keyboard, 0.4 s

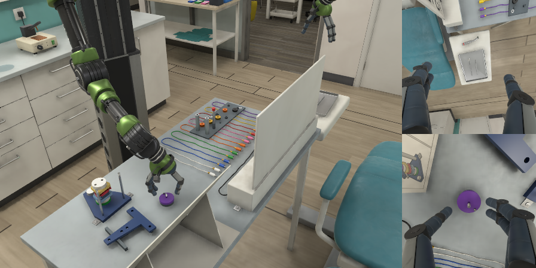R -152 852 929, 0 100 0, -100 0 9, 62, tips 0 -40 146, 12 39 147, -12 39 146. L 504 514 1553, -1 100 0, -63 -1 77, 126, tips 0 75 145, 12 -74 147, -12 -74 147. Base. Camera 909, -2 55 83, 100 3 0

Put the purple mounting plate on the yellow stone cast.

R> d1 f28 x4 thumb 0 4 0 index 0 -4 0 middle 0 -4 1
